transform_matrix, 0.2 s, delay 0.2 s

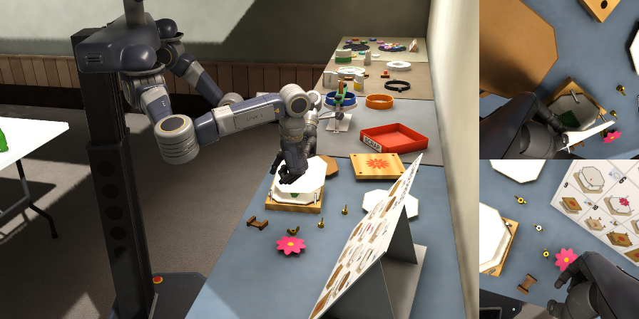R 452 -349 1049, -58 35 -74, 64 -37 -67, 9, tips 15 30 125, 15 64 126, 7 43 74, -10 40 66, -22 39 59. L 556 -63 956, -30 -95 -12, -4 -11 99, 0, tips 15 -40 124, 16 -52 126, 6 -44 66, -10 -41 59, -21 -40 53. Base. Camera 399 -1498 1658, -4 90 -44, 100 2 -5
right matrix: 0.510 0.639 -0.576 0.452 0.860 -0.374 0.346 -0.349 0.006 -0.672 -0.741 1.049; gripper: 0.009; thumb: 0.015 0.030 0.125; index: 0.015 0.064 0.126; middle: 0.007 0.043 0.074; ring: -0.010 0.040 0.066; little: -0.022 0.039 0.059
left matrix: 0.952 -0.039 -0.303 0.556 -0.306 -0.115 -0.945 -0.063 0.002 0.993 -0.121 0.956; gripper: 0.000; thumb: 0.015 -0.040 0.124; index: 0.016 -0.052 0.126; middle: 0.006 -0.044 0.066; ring: -0.010 -0.041 0.059; little: -0.021 -0.040 0.053
base: 0.000 0.000 0.000

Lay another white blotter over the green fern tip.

right matrix: 0.510 0.640 -0.575 0.452 0.860 -0.375 0.345 -0.349 0.006 -0.671 -0.742 1.049
left matrix: 0.967 -0.023 -0.253 0.543 -0.254 -0.078 -0.964 -0.062 0.002 0.997 -0.082 0.974; thumb: 0.015 -0.047 0.122; index: 0.017 -0.044 0.123; middle: 0.006 -0.045 0.065; ring: -0.011 -0.042 0.058; little: -0.021 -0.041 0.052
